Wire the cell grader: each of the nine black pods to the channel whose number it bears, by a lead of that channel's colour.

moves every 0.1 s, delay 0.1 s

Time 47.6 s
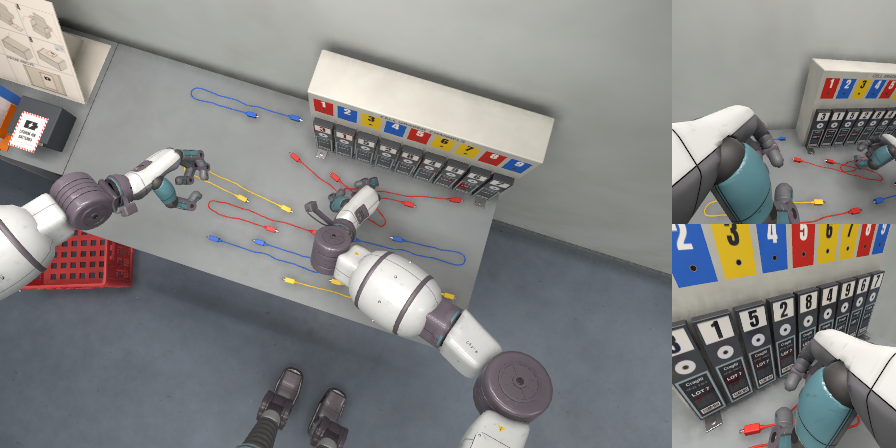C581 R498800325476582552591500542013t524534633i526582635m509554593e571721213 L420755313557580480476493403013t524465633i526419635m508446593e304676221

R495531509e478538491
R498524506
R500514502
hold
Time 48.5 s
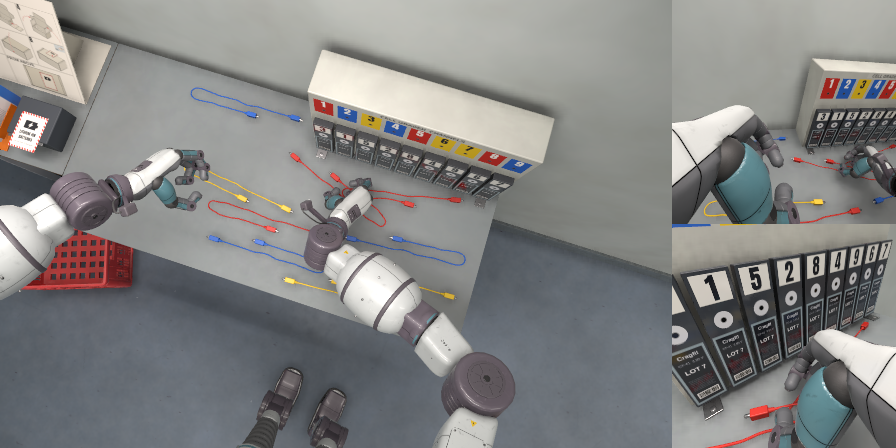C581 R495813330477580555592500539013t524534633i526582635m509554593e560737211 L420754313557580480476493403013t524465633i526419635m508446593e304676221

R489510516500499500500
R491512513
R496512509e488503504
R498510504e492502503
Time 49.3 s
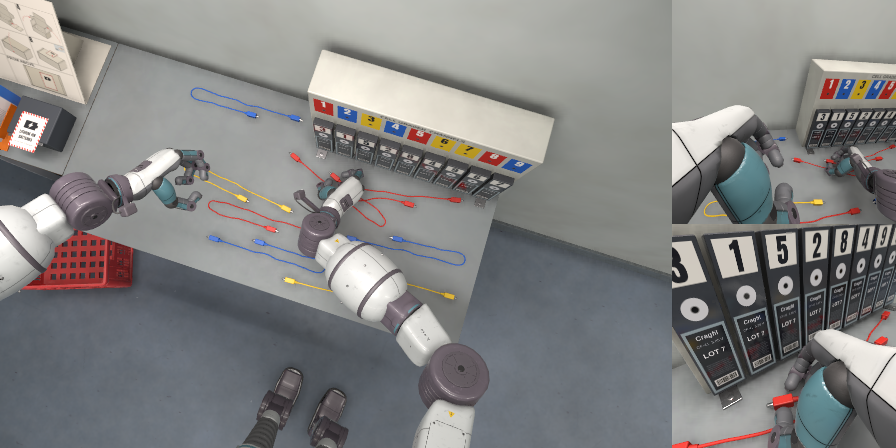C581 R490820337476580555591500540013t525534633i526582635m509554593e549740214 L420754313557580480476493403013t524465633i526419635m508446593e304676221

hold
Rt499501501i500499501 L500500501
Rt499504501i500496501
Ri500495500
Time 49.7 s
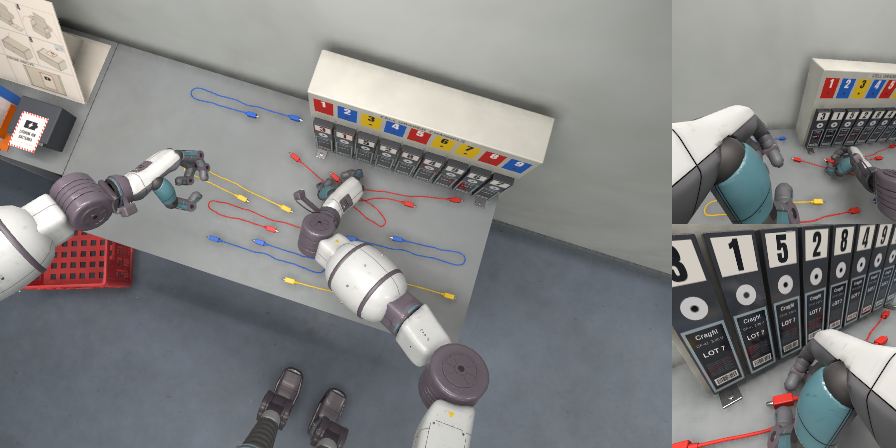C581 R490820337475580555591501540012t525535633i526581635m509554593e549740214 L420755313557580480476493403013t524465633i526419635m508446593e304676221

Rt499499501i501494500
Rt499498500i501494499
Ri501495500
Ri500495500
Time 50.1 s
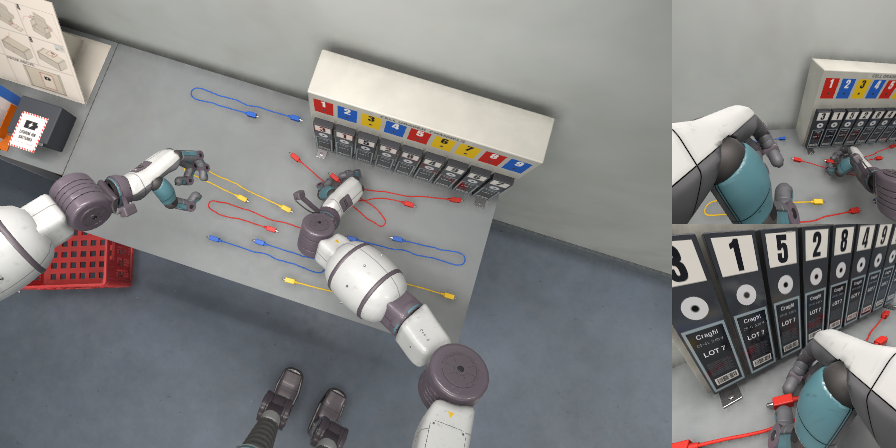C581 R490820337475580555591501540008t525535633i527574635m509554593e549740214 L420755313557580480476493403013t524465633i526419635m508446593e304676221

Ri500495500
Ri500499500
Rt499503500i500498499m500500499
Rt500505500i501496498m500500497
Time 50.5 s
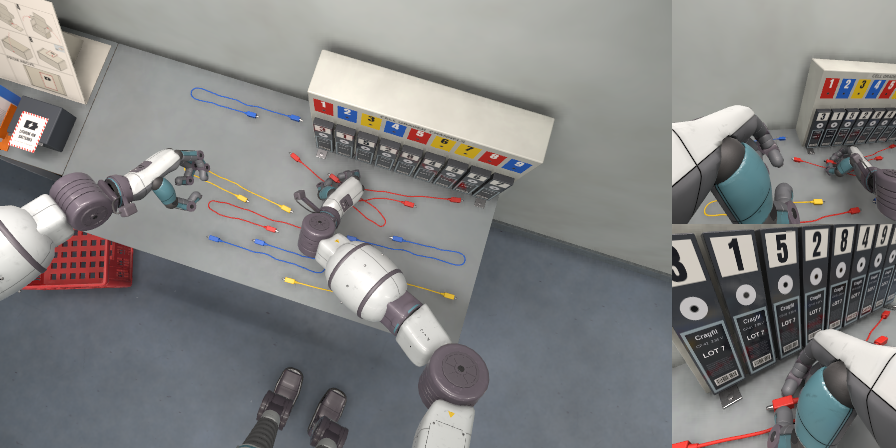C581 R490820337475580555591500540007t525535632i527571636m509554593e549740214 L420754313557580480476493403013t524465633i526419635m508446593e304676221

Rt500506499i501495497m500499496
Rt500506499i501495498m500500496
Ri501495498m500500496
Rt499506499m500500496
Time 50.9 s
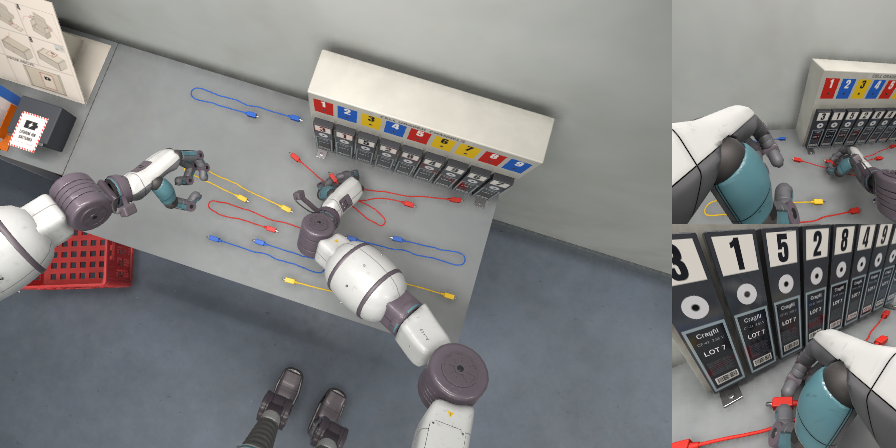C581 R490820337475580555591500540003t525538632i528568634m509554588e549740214 L420754313557580480476493403013t524465633i526419635m508446593e304676221

Rm500500496
Rt499507498m500500496
Ri501495498m500500496
Rm500500496
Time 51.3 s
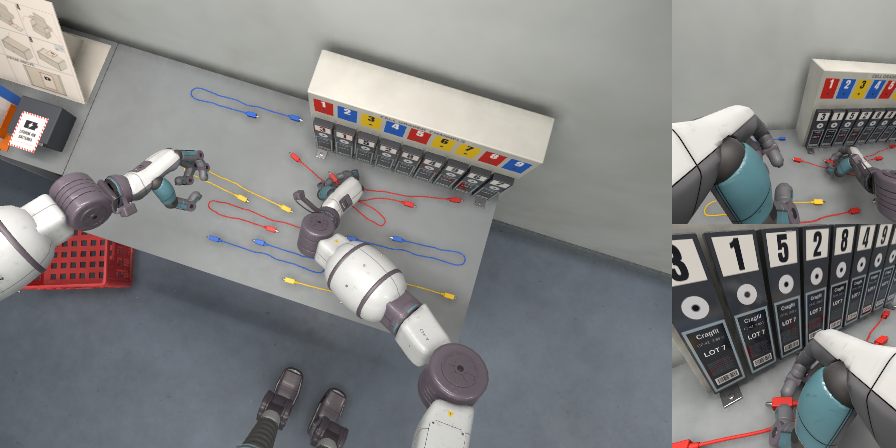C581 R490820337475580555591500540002t525538633i528568635m509554583e549740214 L420754313557580480476493403013t524465633i526419635m508446593e304676221

R501498501
R501493501m500501498
R501489501
R500487500
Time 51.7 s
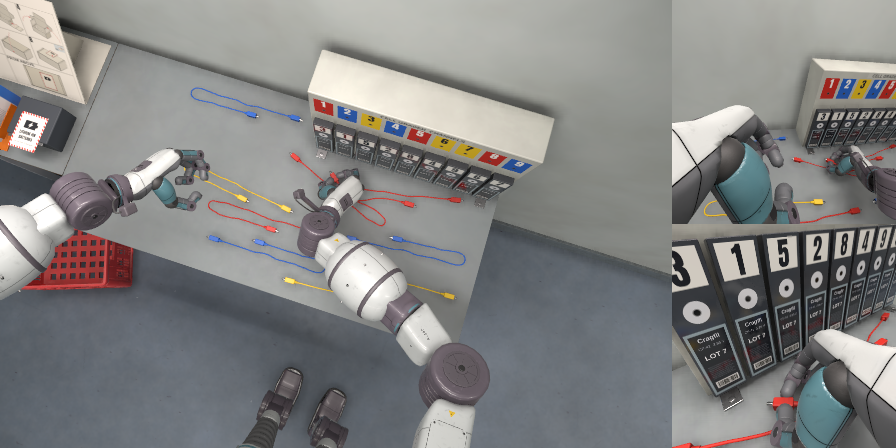C581 R490818337476580555592500540002t524539633i528568635m509555580e550740214 L420755313557580480476493403013t524465633i526419635m508446593e304676221

R500485499e507492502
R500485499e507491502
R500490500
hold
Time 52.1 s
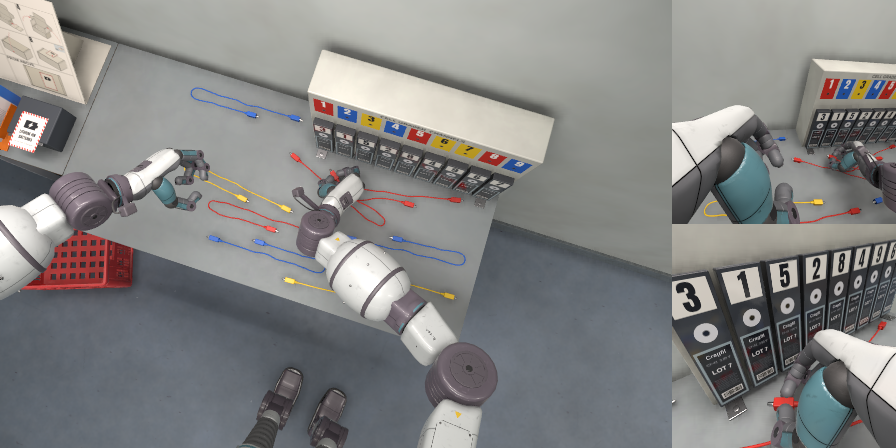C581 R491812337476580555592500540002t524539633i528568635m509555579e552737215 L420754313557580480476493403013t524465633i526419635m508446593e304676221

hold
hold
R503493496t501508498i501493497m500501500
R507486491500502500500t502513495i502488494m500500501
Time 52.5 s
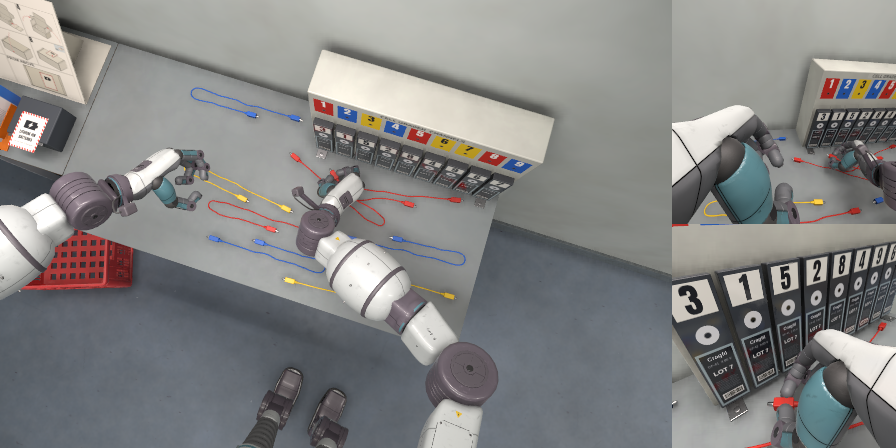C581 R490811337476580555592500540002t524539633i528568635m509555579e553736215 L420755313557580480476493403013t524465633i526419635m508446593e304676221

R513481487501507499500t503517492i503484491
R517482484501511498500t502517492m500500499e510496497
R520485484500514497500t502518492i502483490e507497499
R523487485500516497500e503499499
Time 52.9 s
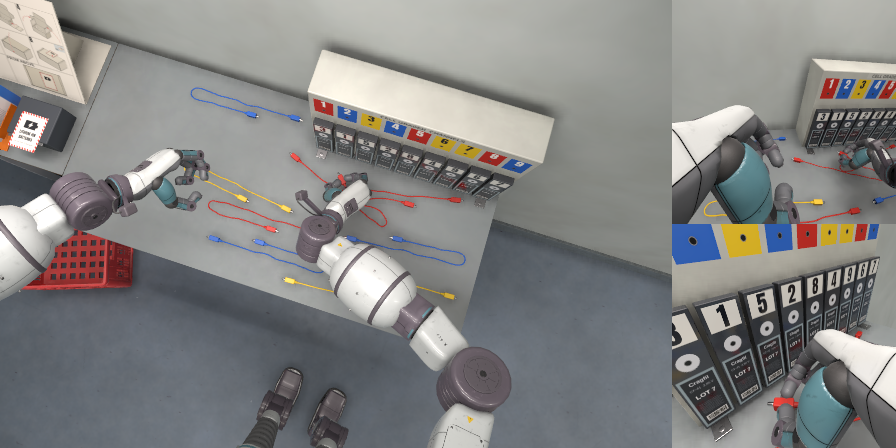C581 R497804331484580558595498530001t523540633i527567636m509555579e558735213 L420754313557580480476493403013t524465633i526419635m508446593e304676221

R523490483499517498500e501502498
R523490483499518499500e499503498
R522491482499519500500e499504498
R521492483499519501500e499505498
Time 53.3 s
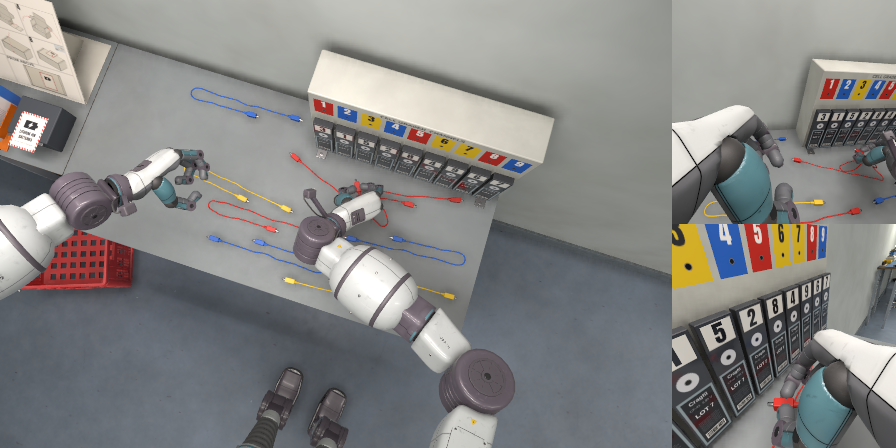C581 R507799324500580560600496505001t523540634i528567636m509555579e559735212 L420754313557580480476493403013t524465633i526419635m508446593e304676221

R521490484500518503500e502504496
R522490485500518505500e504504494
R524489487500517507500e507504493
R525490490501516508500e508504492
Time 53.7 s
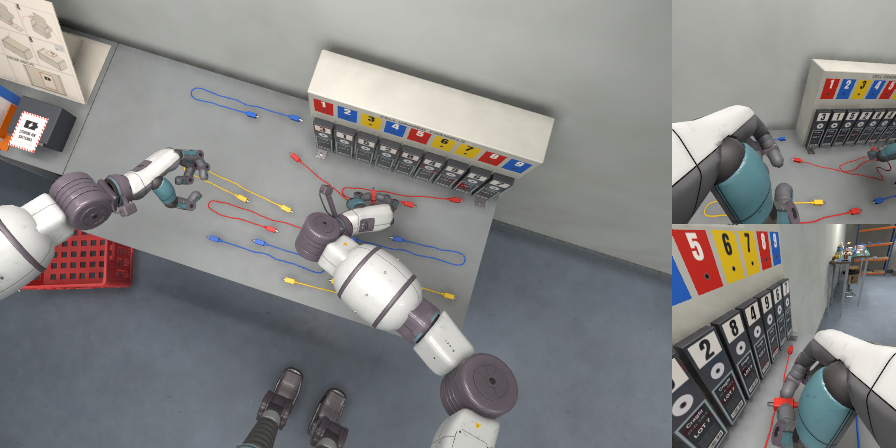C581 R517794318510580559598503480001t523540634i528567636m509555579e561737210 L420754313557580480476493403013t524465633i526419635m508446593e304676221

R528490496502515508500e508503493
R529490504503514508500e506500495
R527493513503513508500e501499500
R522496520503510506500e496497505
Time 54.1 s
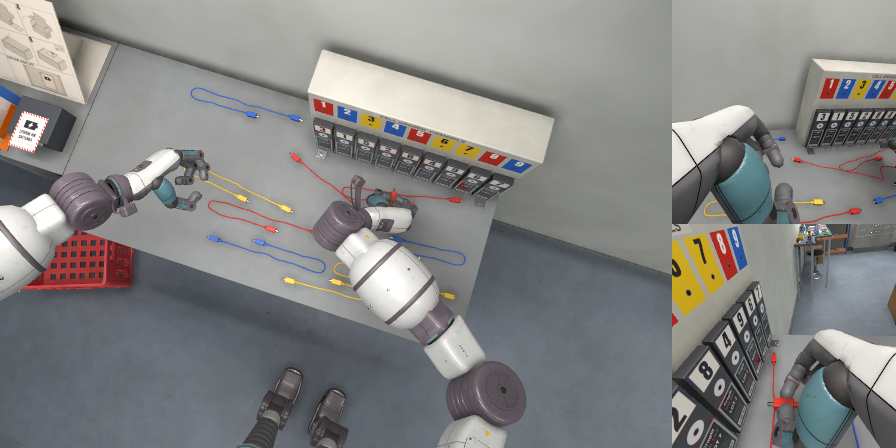C581 R529790317513580559590516460001t523540634i528567636m509555579e564738207 L420754313557580480476493403013t524465633i526419635m508446593e304676221

R515498521501506503500e493495508
R510499519500502501500e493495508
R504498511e496496505
R501500503501500500500
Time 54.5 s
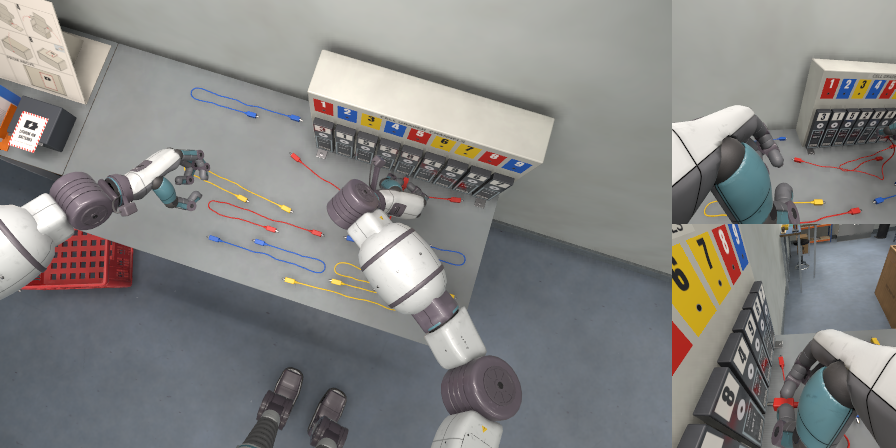C581 R535789326513580559586521453001t523540634i528567636m509555579e562736210 L420755314557580480476493403013t524465633i526419635m508446593e304676221

hold
hold
hold
R500498505
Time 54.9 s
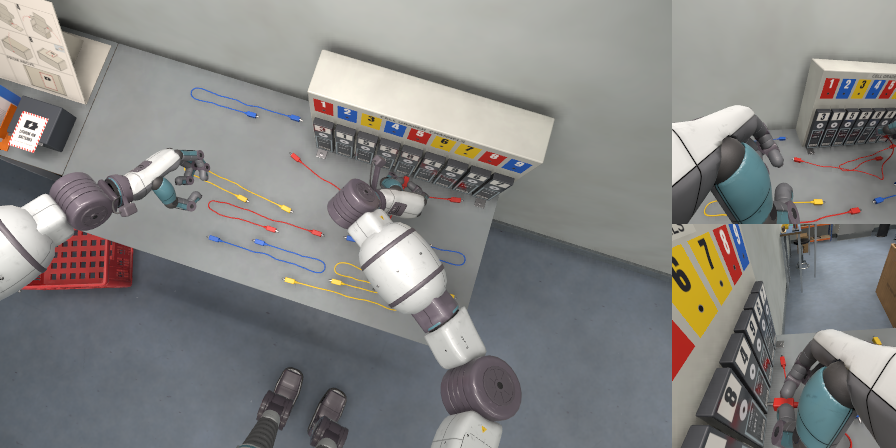C581 R535789326513579560586521453001t523540634i528567636m509555579e562736210 L420754313557580480476493403013t524465633i526419635m508446593e304676221

R499497510499499500500
R499496513
R498497511500499500500
R499499507
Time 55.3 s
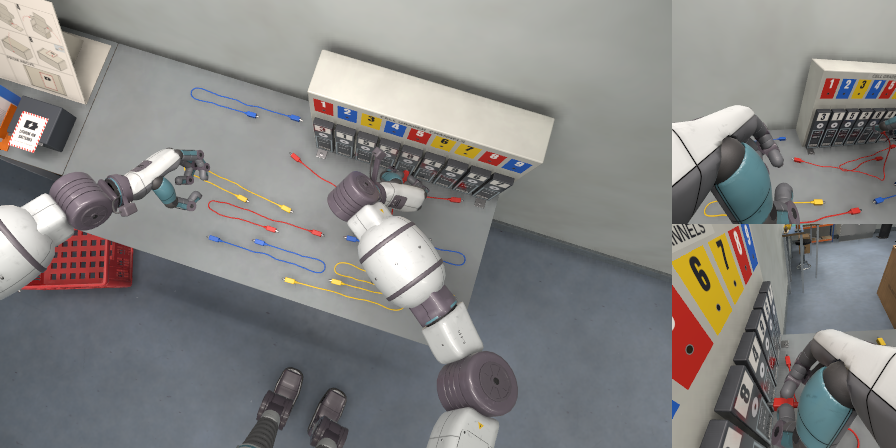C581 R534788330513580559586521454001t523540634i528567636m509555579e559735212 L420754313557580480476493403013t524465633i526419635m508446593e304676221

hold
hold
hold
R501500502
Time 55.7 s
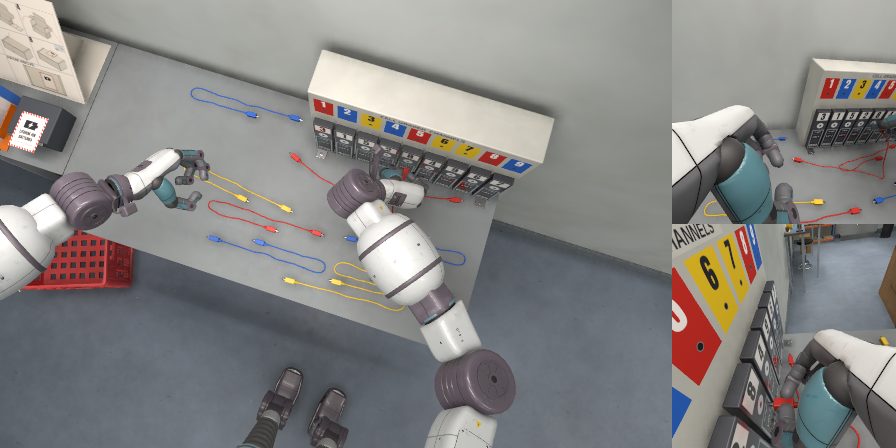C581 R534787331512579560587521454001t523540634i528567636m509555579e558734213 L420755313557580480476493403013t524465633i526419635m508446593e304676221

R502500505499500500500
R502499507
R501499506
R501500505
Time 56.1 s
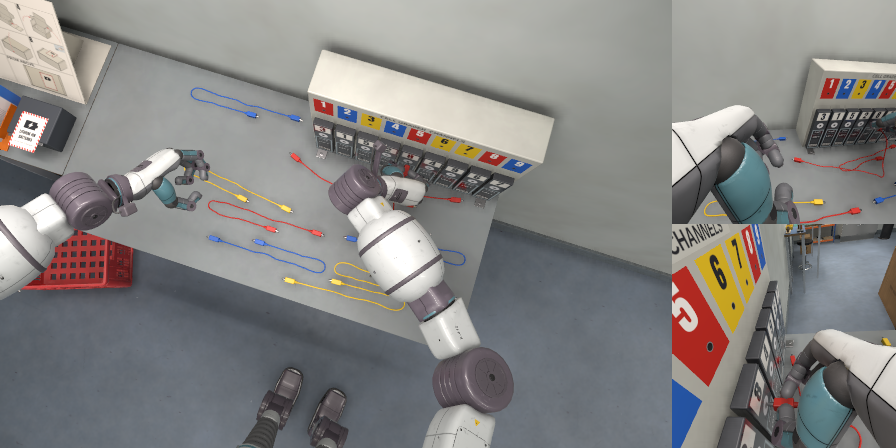C581 R535787333512580559587520454001t523540634i528567636m509555579e557734214 L420755313557580480476493403013t524465633i526419635m508446593e304676221

R502500505
R502500504
hold
hold
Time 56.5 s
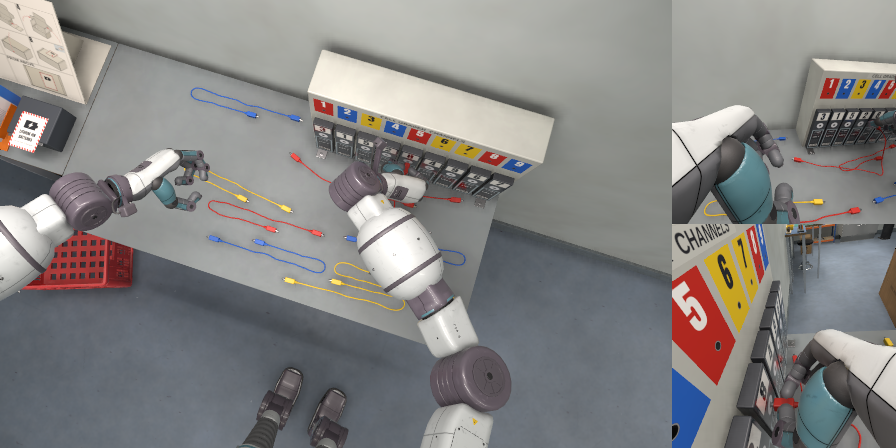C581 R535787334512580559587520454001t523540634i528567636m509555579e556733215 L420754313557580480476493403013t524465633i526419635m508446593e304676221

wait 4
R501501501501500500500t505525487i505477483
Rt505529484i506474480
R501501500502500500500t506530483i507472479
hold
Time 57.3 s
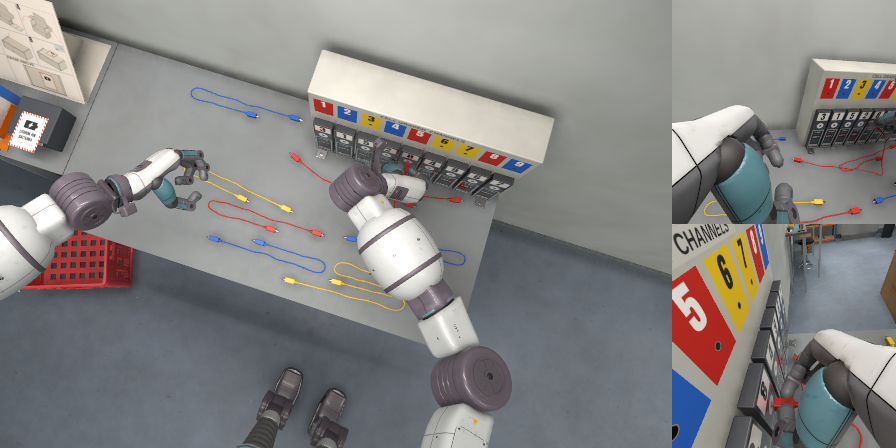C581 R535787335512579560587521455001t523540634i528567636m509555579e556733215 L420754313557580480476493403013t524465633i526419635m508446593e304676221

R501501501501501499500i507472478
R501501503
R502501504500500500500
R503501506e500495503
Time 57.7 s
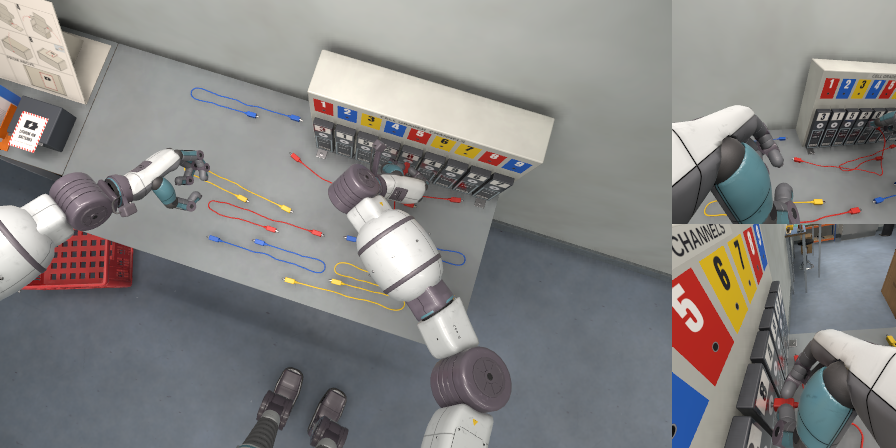C581 R535787335513578561587521455001t523540634i527567637m509555579e556734215 L420754313557580480476493403013t524465633i526419635m508446593e304676221

R503501507
R503501507
R503501506
R503501507
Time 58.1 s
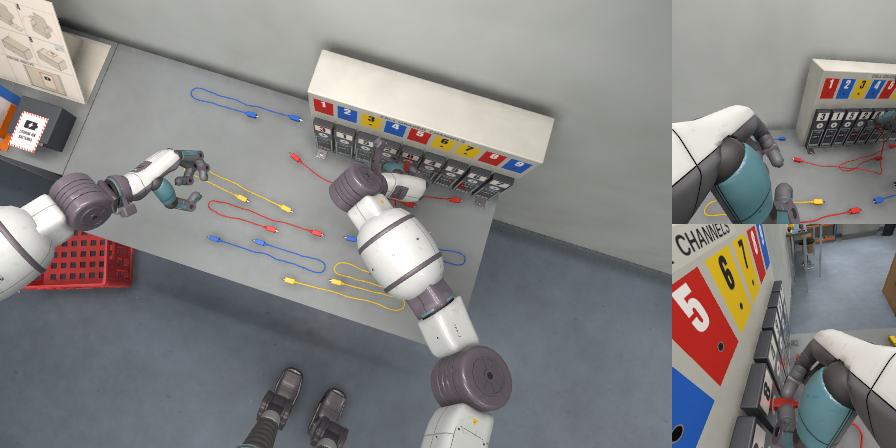C581 R535787336513578561587521455001t522540634i527567637m509555579e556733215 L420754313557580480476493403013t524465633i526419635m508446593e304676221

hold
R503501507
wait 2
R502501503t505523488i505478485 Lt500502500i500498500
R501500501t502508497i502492496 Lt500504500i499496500
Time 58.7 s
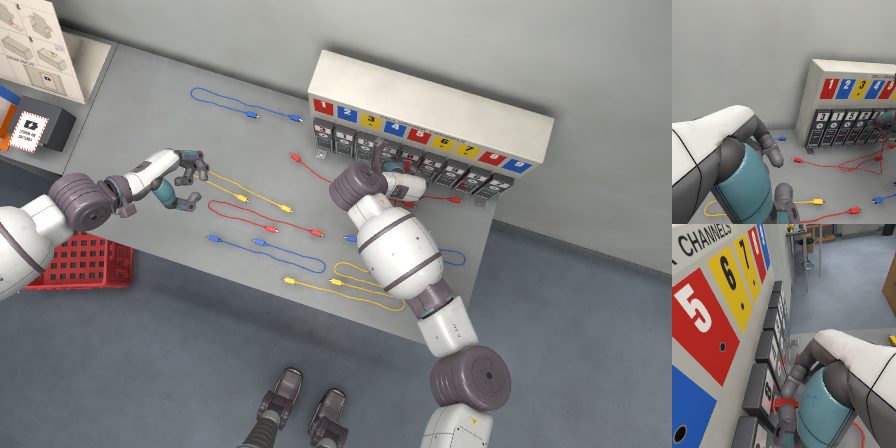C581 R536787336513578561587521455001t521540634i527567637m509555579e556733216 L419754313557580480476493403013t524465633i526419635m508446593e304676221

R500500500t500499500i500501500
hold
Rt500499500i499501500 Li500499500
R500500498t500499500i499501500
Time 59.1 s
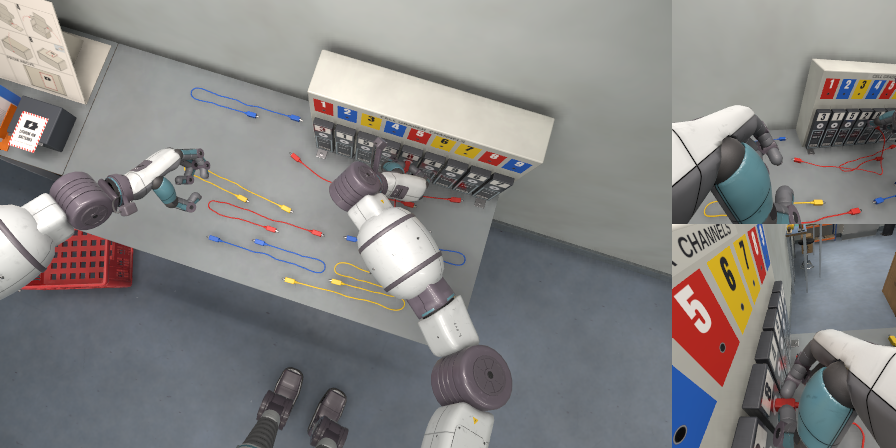C581 R536787336513578561587521455003t521539634i527568637m509555579e556733215 L420754314557580480476493403018t524469633i525415635m508446593e304676221

R500496493t500497500i499503500
R500491486t501494500i499508499m500499504
R503485478t503491499i499512498m500500507
R507482471500498500500t503494499m500501509e530499482 L502499499
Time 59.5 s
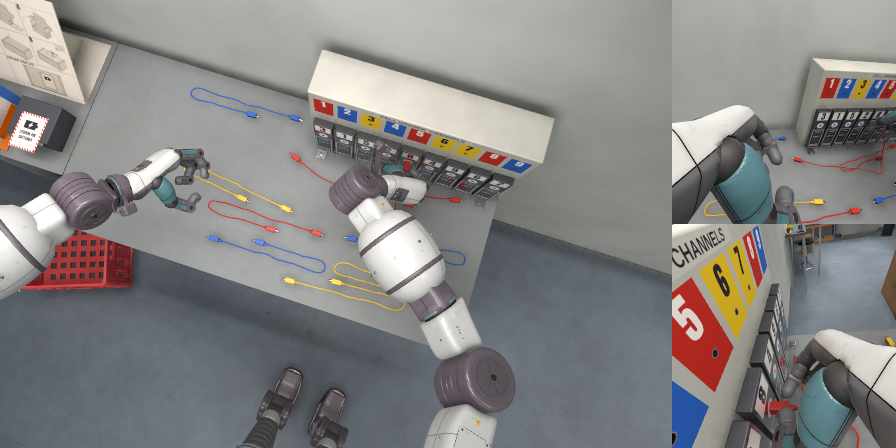C581 R535785333513578561587521455007t521536634i527572637m509555579e559733214 L420755314557580480476493403018t524469633i525414635m508446593e304676221

R514481468501493503500t502499499m500500508e544497471 L509497498500499500500
R519481467502487505500t501503500m500499506e553496461 L519495498
R521484469502483506500m500499505e554495455 L530494498501498500500
R520487472501481507500t500503500e550494454 L538495498501497500500
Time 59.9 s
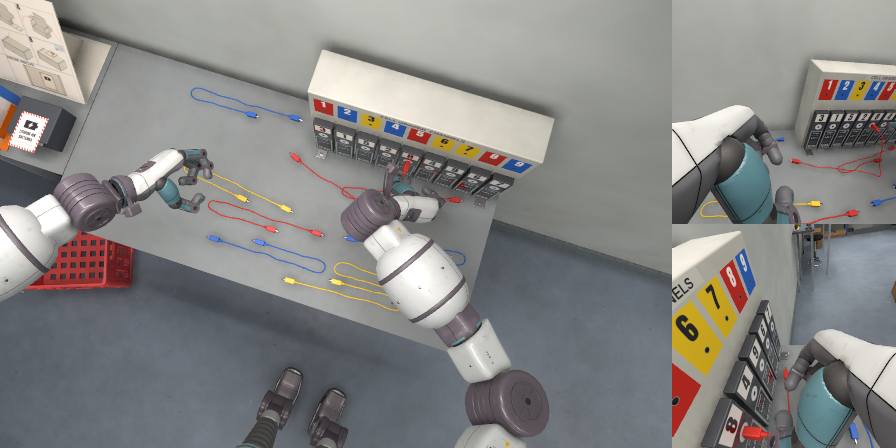C581 R540777320505577563590525464016t524531633i526582635m509555590e576733202 L423754313557579480476493403018t524469633i525414635m508446593e305677222

R520488476501481507500e546492455 L546495499501495500500
R519489478501481506500e542490455 L551497499500495500500
R518490479501481506500e537488456 L555500499500494500500
R519490480500481506500 L556502499501493500500
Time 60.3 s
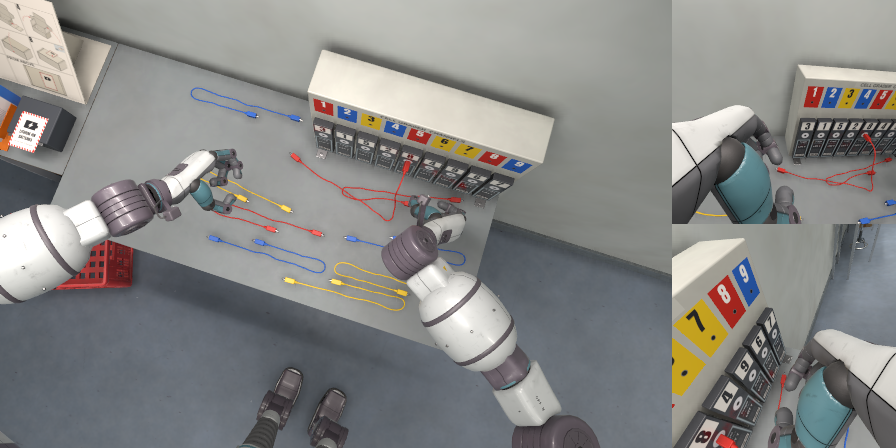C581 R547772309481575563594533489013t524534633i526582635m509554593e595729184 L442752312558580484482494402018t524469633i525414635m508446593e311685232

R520490481500480505500 L556504499502492500500
R519491481500480504500 L556507498501491500500
R519491482500480503500 L556509497501490500500e541533535
R520491482500480502500 L555511498501489500500
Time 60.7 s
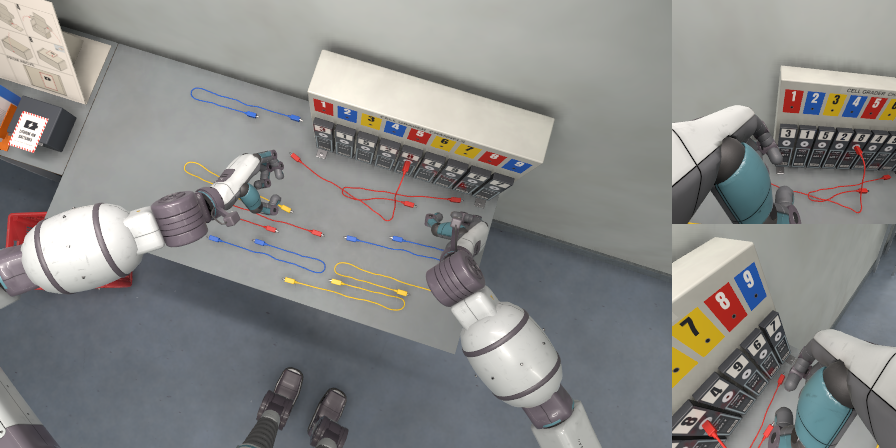C581 R554768301460574554591539515013t524534633i526582635m509554593e607724167 L465754312560580491493494400018t524469633i525414635m508446593e324698246

R520491482500480500500e520479467 L554513498501488500500
R520491482500480499500 L554516497501488500500
R521491483501480498500 L554518497501487500500
R521493482502480498500 L553521497501486501500
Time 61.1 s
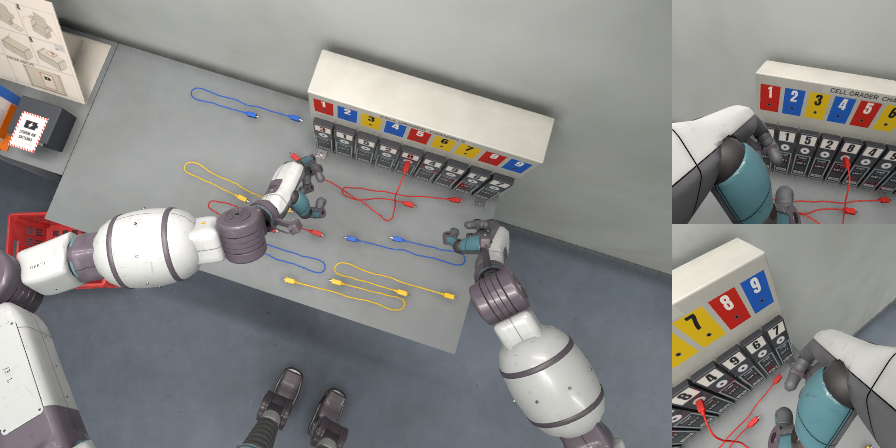C581 R561765293446574541583539540013t524534633i526582635m509554593e616716153 L488758312561580502509496401018t524469633i525414635m508446593e345713259

R522492482503481497500 L553522497501484501500e568538518
R522492482504482495500 L553523496501484501500e571535514
R522492482505482495500 L552525496501483501500e574534509
R523493481506482495500 L551528495501482501500e576534504
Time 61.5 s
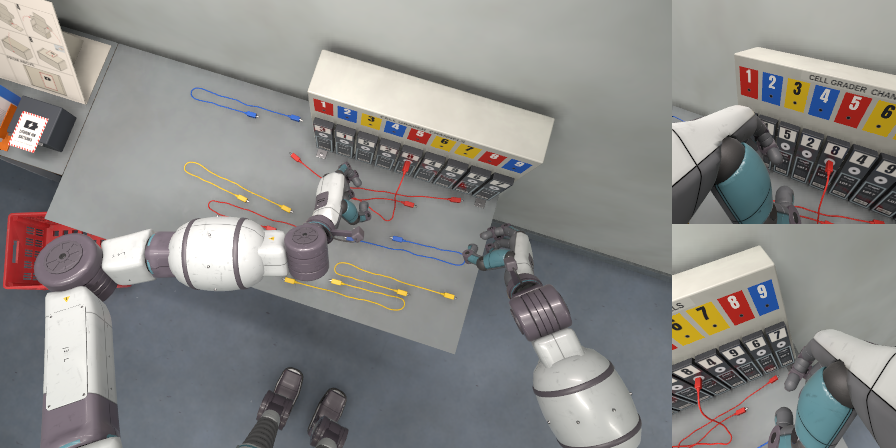C581 R570762285441576528571532563013t524534633i526582635m509554593e620710142 L511766311558580516530497405018t524469633i525414635m508446593e372729267

R524492481507483495500 L551529495501482501500e577531498
R525493480508483495500 L550531496501482501500e577527493
R528492478509483495500 L549531497501483501500e576523489
R531493476509484495500 L547534496501483502500e575520484
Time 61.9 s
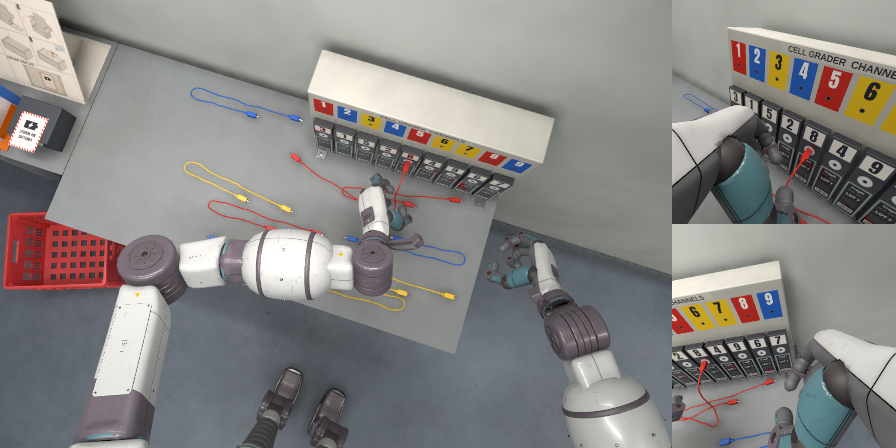C581 R580759276441578520554520582013t524534633i526582635m509554593e623705130 L532778311552579531554497416018t524469633i525414635m508446593e404742267

R536492472507487496500 L546536496501483502500e573517480
R540491469505491498500 L545537498501484501500e571513476
R543494467 L542540499500486501500e567510474
R543495468501498500500 L539541499500488501500e564507472
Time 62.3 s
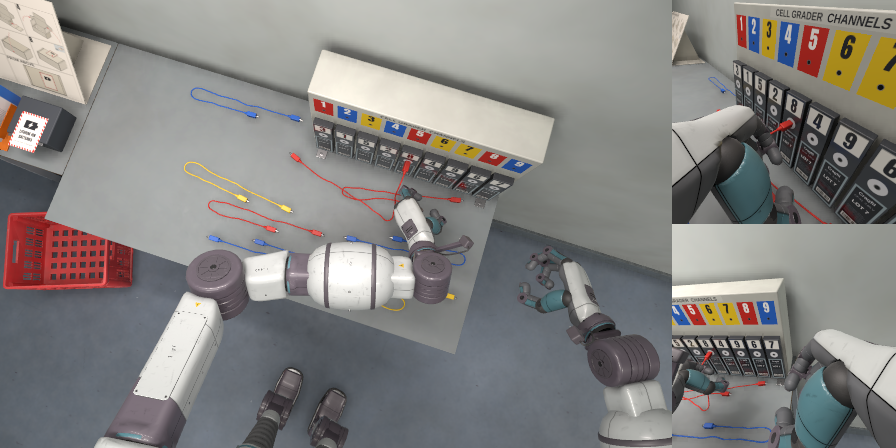C581 R595755265443580518539508592013t524534633i526582635m509554593e625699116 L551792310543580543572499431018t524469633i525414635m508446593e435749259

R541497472 L532540500500490501500e556503473
R535499476 L525537502500492501500e547500476
R528501481 L516532504e533495485
R522501486 L509525504e520492495
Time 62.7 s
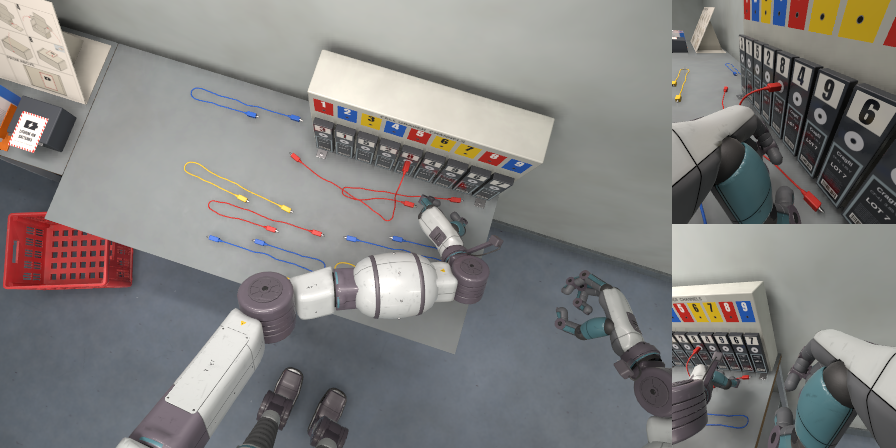C581 R612754253442580518537506593013t524534633i526582635m509554593e624695105 L566807311535580550582500443018t524469633i525414635m508446593e459750248

R512500493 L503514505e509493500
R503501498 L500507502499500500500
hold
L499500500
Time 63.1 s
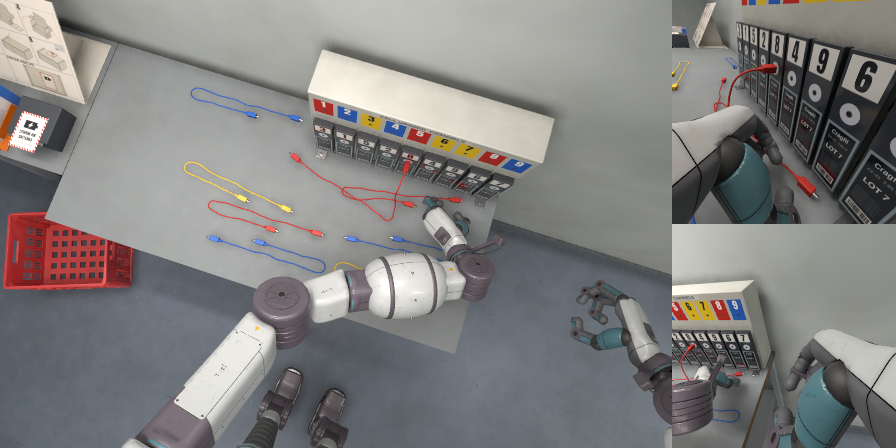C581 R618755249442580517537507593013t524534633i526582635m509554593e624694102 L568814312534580550583500444018t524469633i525414635m508446593e465748246

L500501501
L504505505e507493502
L508508511e515487502
L511511516e520488496
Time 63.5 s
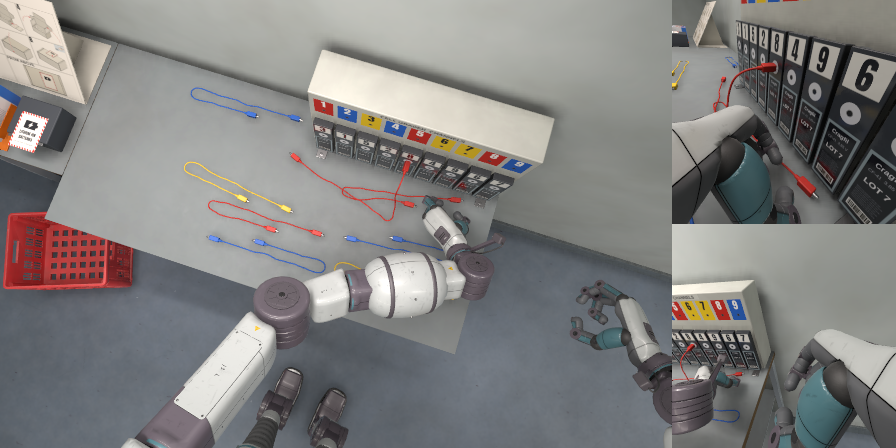C581 R618755249442580517537507593013t524534633i526582635m509554593e624694102 L569815313534580550583500444018t524469633i525414635m508446593e466747247

L512513517e523491490
L509515513500501500500e522494487
L506514509e518496487
L503512504e513498489
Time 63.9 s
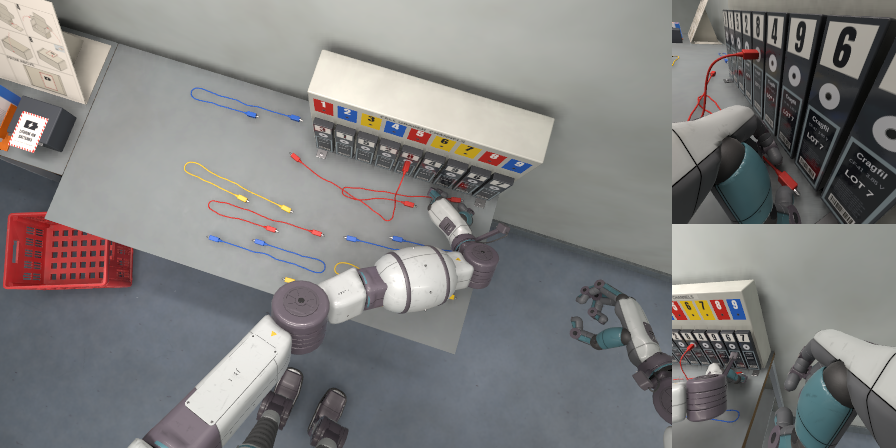C581 R618755249442580517537507593013t524534633i526582635m509554593e624694102 L573820320534580550583500444018t524469633i525414635m508446593e475743243

L501511501e508501492
L500511500e505503495
Lt499501502
hold
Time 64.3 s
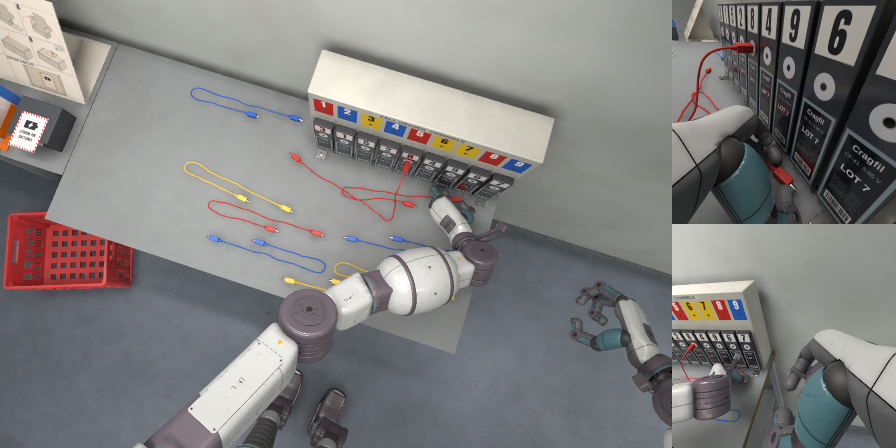C581 R617754248442580518537507593013t524534633i526582635m509554593e624694102 L574822321535579550582500443018t525469632i526415634m508446593e479742240

hold
L500506501t497502503i498500502
L500503501
L500503501
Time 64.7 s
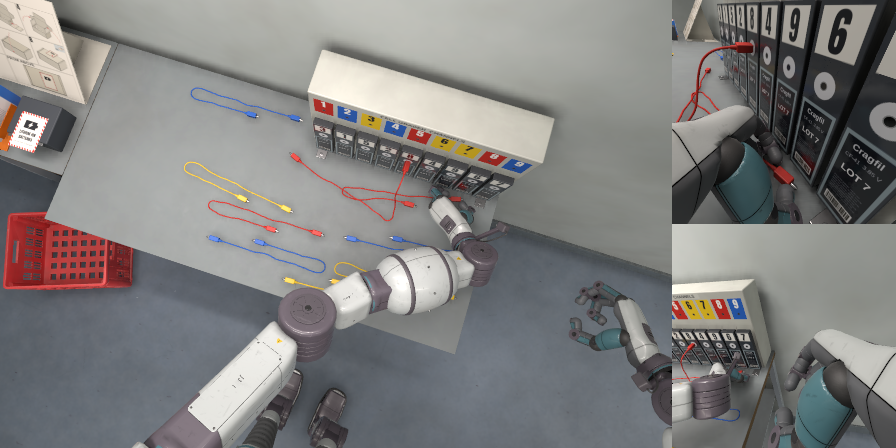C581 R617755248442580517537507593013t524534633i526582635m509554593e624694102 L574822320535580549582500443017t526468632i526415634m508446593e478742241

Lt497502502
Lt497503502
hold
Lt498500501i500502501
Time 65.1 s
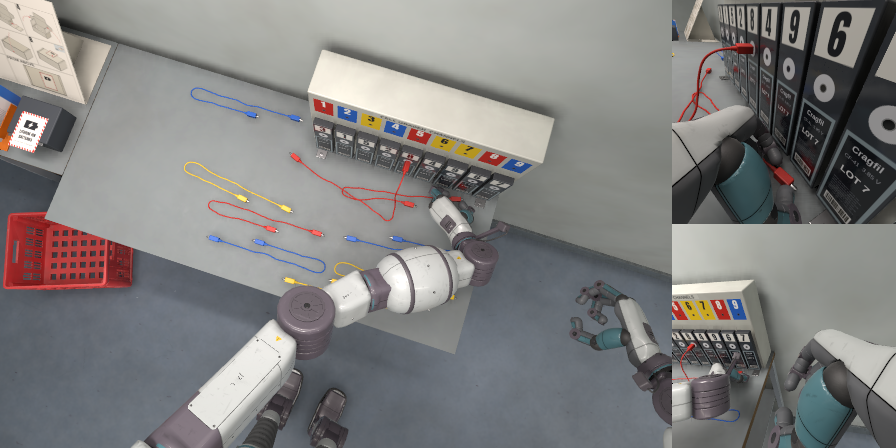C581 R618755249442580517537507593013t524534633i526582635m509554593e624694102 L574821321535580549582499443017t525468634i525415635m508446593e477742242

Lt499496500i501505500
hold
L500504501i501506500
Lt499497500i500505500
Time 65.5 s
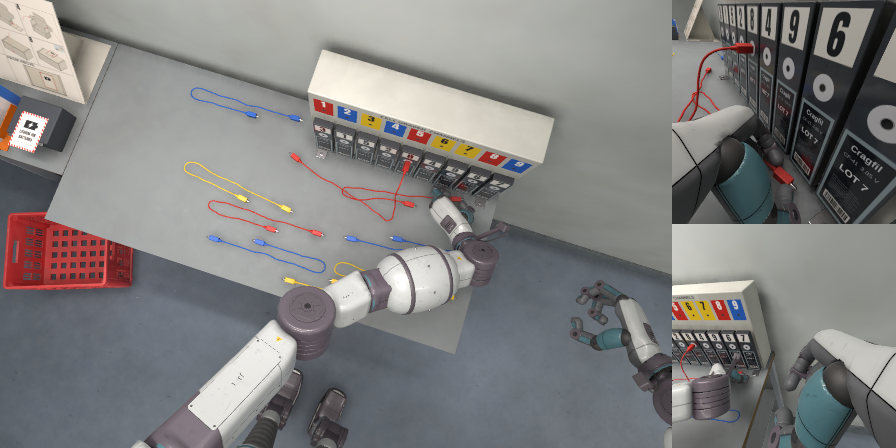C581 R618754249442580518537507593013t524534633i526582635m509554593e624694102 L575821320535580549582499443013t525466633i526419636m508446593e478742242

Lt499502500i500501500
Lt499499499i500503498m500500499
Lt500496498i501505497m500500496
Lt500494498i501506497
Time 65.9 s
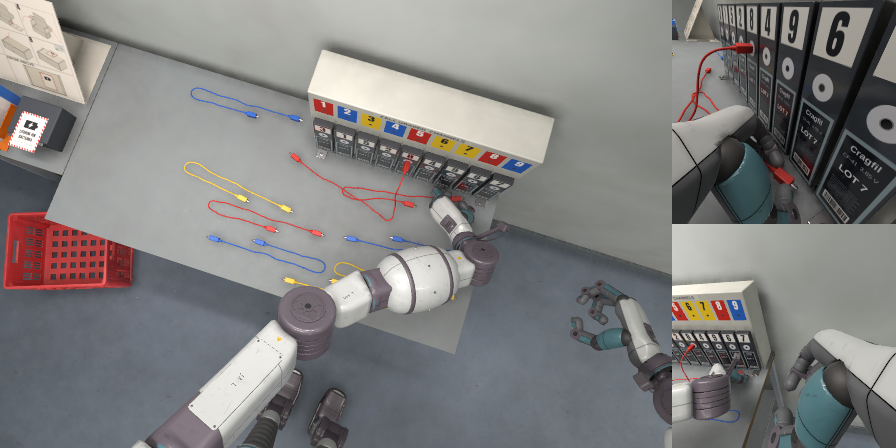C581 R618754249442580518537507593013t524534633i526582635m509554593e624694102 L575821321535580549582499443012t525467633i526421635m508446593e478742242

Lm501500496
Li501506498m501500496
Lm500500496
L499503499t499495498m500500496
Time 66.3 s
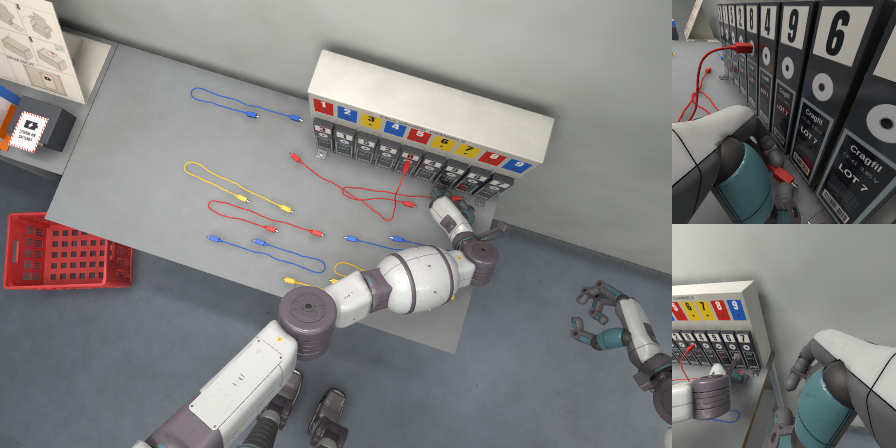C581 R618754249442580518537507593013t524534633i526582635m509554593e624694102 L575822321535580550582499443011t526465633i526422635m509446588e478742241

L497501496m500500496
L496499490
L494499484t500497500m500500496
L493499479i500501500
